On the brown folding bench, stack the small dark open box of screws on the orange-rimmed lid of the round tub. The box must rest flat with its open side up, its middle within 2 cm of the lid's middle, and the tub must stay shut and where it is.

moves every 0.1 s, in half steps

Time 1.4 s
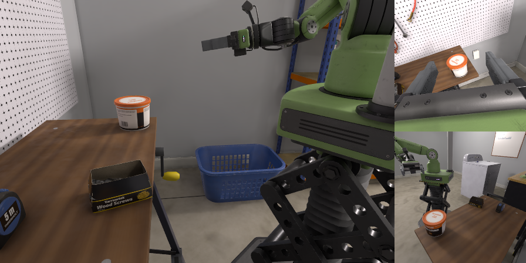C523 R503510446402519511512503599094e613469459

R502498498
R492502490500498498500
R477510477502496496500
R460520458502494492500
R447530437503492488500
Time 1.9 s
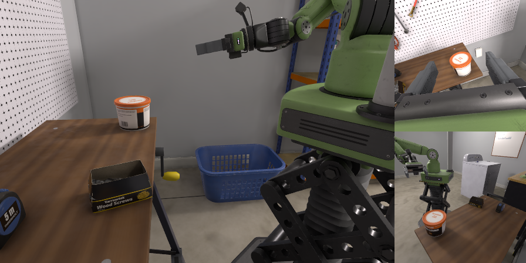C523 R497513440403522508508502600094e606469461

R442534419503488484500
R445536409503486482500
R453536402503484480500
R459536398505484478500
R465534396505484478500
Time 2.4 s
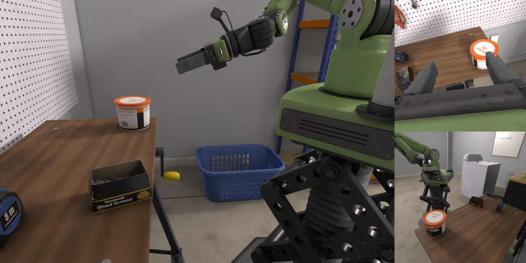C523 R484523417408539497495498600094e574462459

R469534393505484478500
R475534393503482476500e368416388
R479534391505482476500e379418366
R481534393505484476500
R483534393505484478500
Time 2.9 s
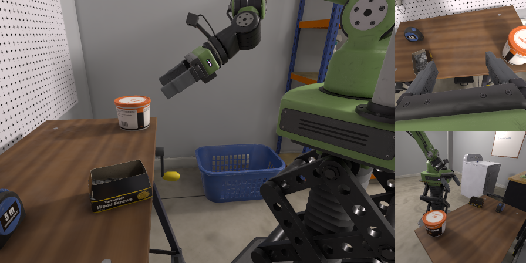C523 R477532390419556486480496598094e541444431

R485532393503484478500
R487536393503484478500
R489538394503484478500
R489542394503486478500
R487546403503488480500
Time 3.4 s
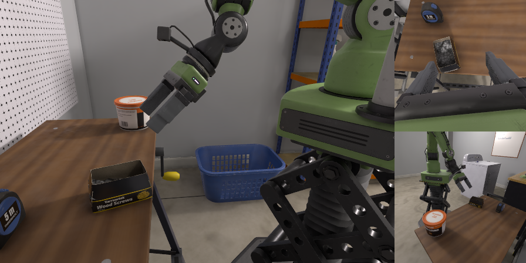C523 R473543363433571477466499594094e527441401

R484550409503488484500
R483550431503490488500
R484542455
R491526480500498498500
R498510494
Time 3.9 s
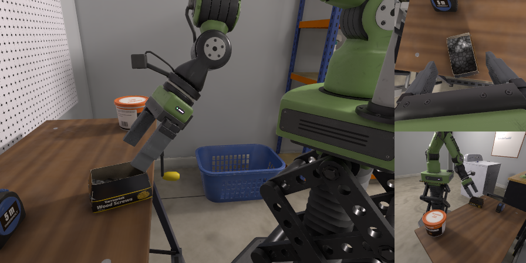C523 R469554350440576475461500592094e519450390

hold
hold
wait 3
R504494500
hold
hold
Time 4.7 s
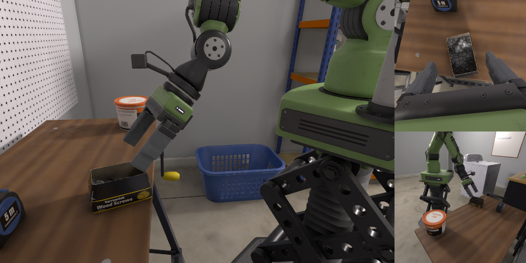C523 R469553350440576475461500592094e519450390

hold
R494516500500496500500
R486536499500492500500
R478554493502490500500
R473558487500492500497
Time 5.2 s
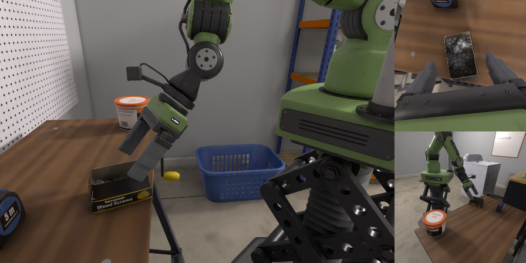C523 R466560349442576472457500590094e515457391

R475552485
R482540491
R488528493
R492520494500500502497
R496510496
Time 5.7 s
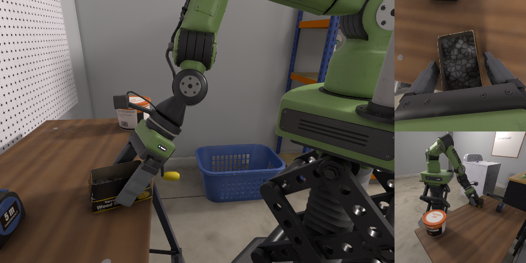C523 R461571346442576471455500589088e511469390

R498500498500500500497
R502496500
R502496500500500500497
hold
R502498500500500502497
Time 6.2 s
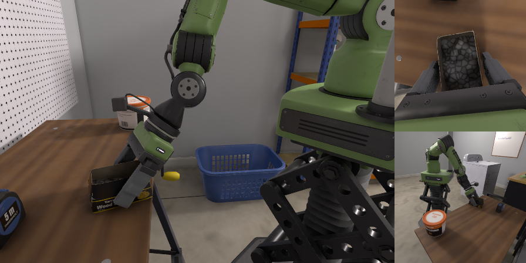C523 R460571346442576471455500589082e511469390

hold
R504498500500500500497
hold
R502496500500500500497
R502490500
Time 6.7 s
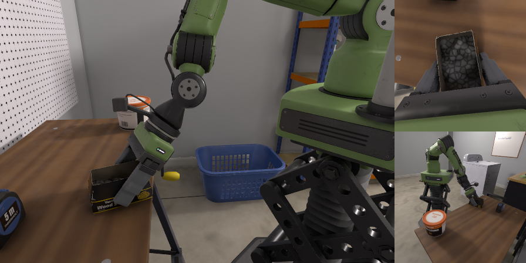C523 R460571346442576471455500590073e511469390

R502474500500500500497
R502454502
R498428506500500502497
R501420514
R499426518500500502497
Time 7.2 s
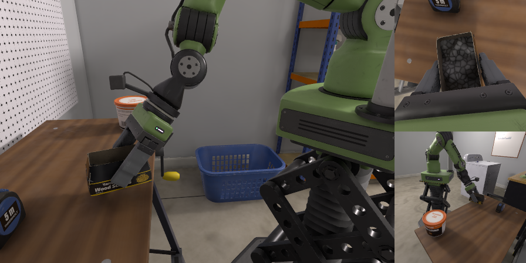C523 R460560347442576471455500589070e515459391

R499448518
R500472510
R502488504
hold
hold
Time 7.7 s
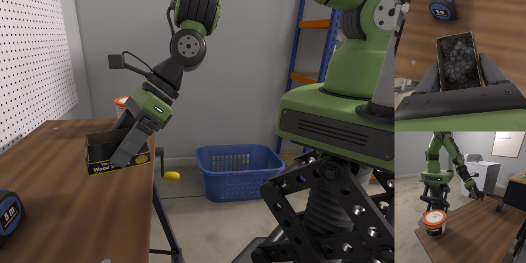C523 R460554350442576471455500589070e517454393

R499480524500502500500
R494464550500506500500
R488454583500510502500
R485456599500512502500
R481462611500512500500
